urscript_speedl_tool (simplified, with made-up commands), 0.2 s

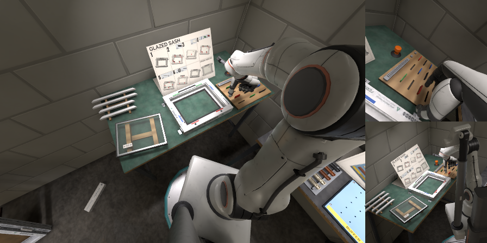R 320 603 542, 0 100 1, 85 0 53, 37, tips 21 26 177, 22 107 178, 9 62 106, -14 57 93, -31 55 84. Base. Camera 698, 0 87 48, 100 0 0

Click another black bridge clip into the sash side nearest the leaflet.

speedl(in_tool([-0.008, 0.274, 0.008, -0.02, 0.00, 0.10]), a=5)
rq_move(185)
set_thumb([0.000, 0.000, 0.000])
set_index([0.000, 0.000, 0.000])
set_middle([0.000, 0.000, 0.000])
set_ring([0.000, 0.000, 0.000])
set_little([0.000, 0.000, 0.000])
set_base([0.000, 0.000, 0.00])
